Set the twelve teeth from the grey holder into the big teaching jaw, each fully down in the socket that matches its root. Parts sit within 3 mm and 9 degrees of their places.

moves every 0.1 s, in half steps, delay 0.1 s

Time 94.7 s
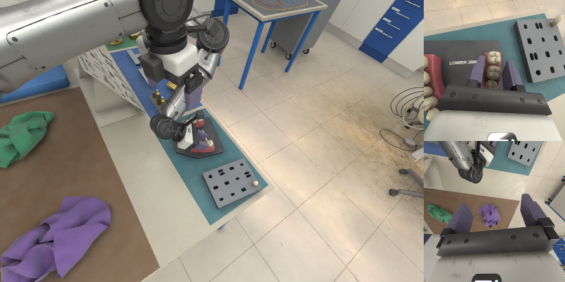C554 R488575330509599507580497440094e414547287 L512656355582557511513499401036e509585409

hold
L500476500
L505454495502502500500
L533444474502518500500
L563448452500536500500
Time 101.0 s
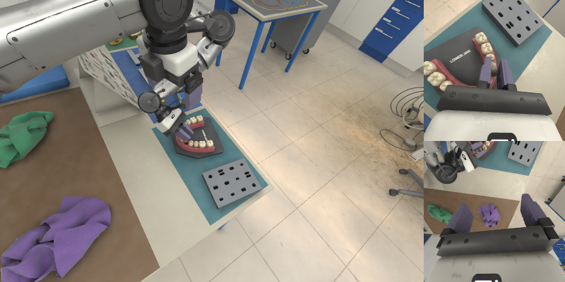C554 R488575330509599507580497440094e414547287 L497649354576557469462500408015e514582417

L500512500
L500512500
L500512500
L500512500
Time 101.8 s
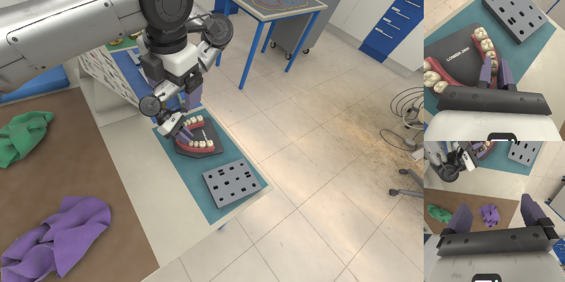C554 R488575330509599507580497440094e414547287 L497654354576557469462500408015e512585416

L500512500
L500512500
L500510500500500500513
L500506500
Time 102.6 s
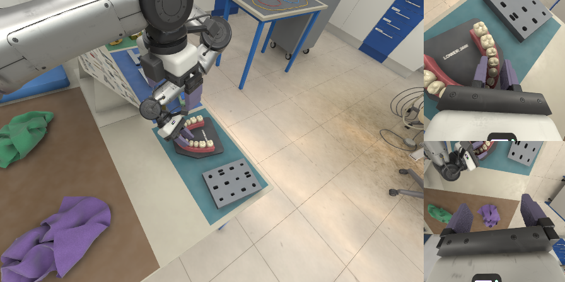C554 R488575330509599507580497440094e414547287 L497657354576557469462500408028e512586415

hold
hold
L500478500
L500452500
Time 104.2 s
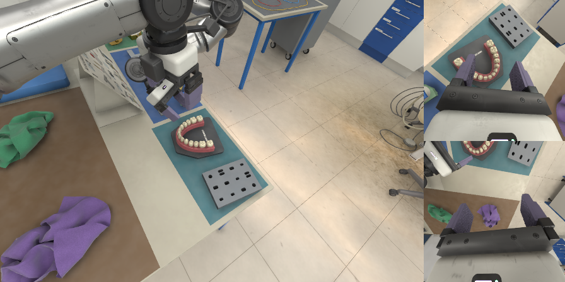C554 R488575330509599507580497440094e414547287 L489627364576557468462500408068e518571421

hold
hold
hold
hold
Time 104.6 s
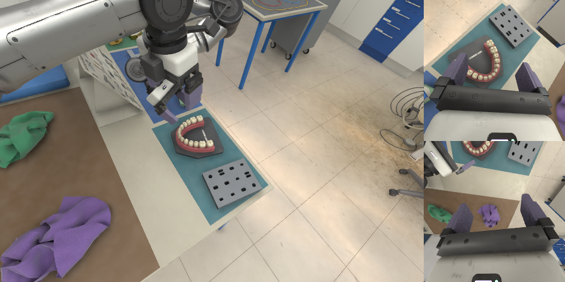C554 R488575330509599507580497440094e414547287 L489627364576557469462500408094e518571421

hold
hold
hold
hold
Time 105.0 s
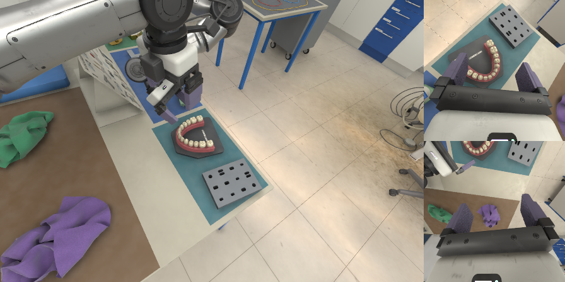C554 R488575330509599507580497440094e414547287 L489627364576557469462500408094e518571421

hold
hold
hold
hold
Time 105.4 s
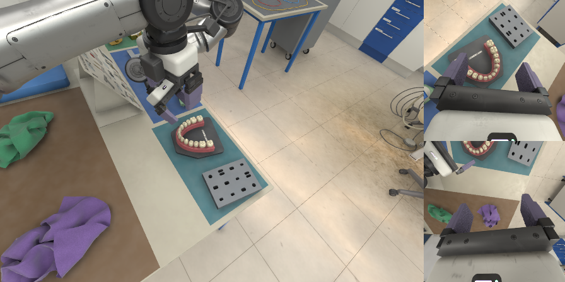C554 R488575330509599507580497440094e414547287 L489627364576557469462500408094e518571421

done
